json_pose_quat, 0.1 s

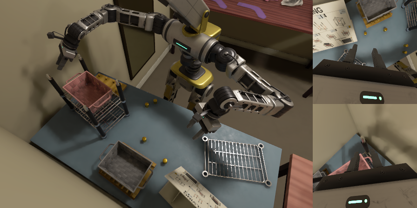R 627 -383 368, 67 -22 -71, -31 -95 0, 33. L 417 334 329, 38 -17 -91, -43 -91 -1, 44. Base. Camera 734 463 986, -38 -42 -82, -71 70 -2
{"right": {"position": [0.627, -0.383, 0.368], "rotation": [0.061, 0.912, -0.146, 0.378], "gripper": 0.033}, "left": {"position": [0.417, 0.334, 0.329], "rotation": [0.043, 0.954, -0.214, 0.208], "gripper": 0.044}, "base": [0.000, 0.000, 0.000]}

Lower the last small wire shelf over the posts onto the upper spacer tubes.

{"left": {"position": [0.418, 0.335, 0.329]}, "base": [0.002, 0.000, 0.025]}
